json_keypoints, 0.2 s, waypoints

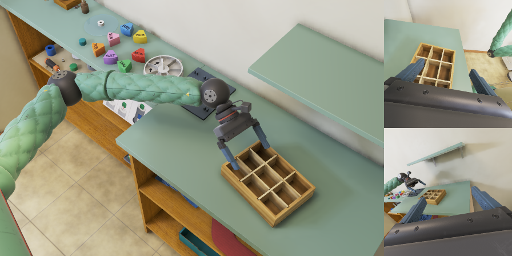R 416 -551 1080, 96 29 -7, 28 -96 -7, 110. L 740 -149 986, -18 -80 -57, -98 22 0, 110. Base. Camera 96 -451 1979, 48 39 -78, 63 -78 0
{"right": {"points": [301.5, -585.0, 1088.6, 398.0, -488.5, 1084.8, 434.5, -612.9, 1075.3]}, "left": {"points": [761.0, -52.7, 1055.4, 676.2, -134.4, 986.3, 803.1, -162.8, 986.5]}, "base": [0.0, 0.0, 0.000]}

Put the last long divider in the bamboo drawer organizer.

{"right": {"points": [302.1, -585.7, 1088.2, 398.5, -489.2, 1084.4, 435.0, -613.6, 1075.0]}, "left": {"points": [752.9, -45.6, 1062.5, 667.1, -126.8, 994.3, 793.8, -155.9, 993.4]}, "base": [-0.1, -0.8, 0.000]}
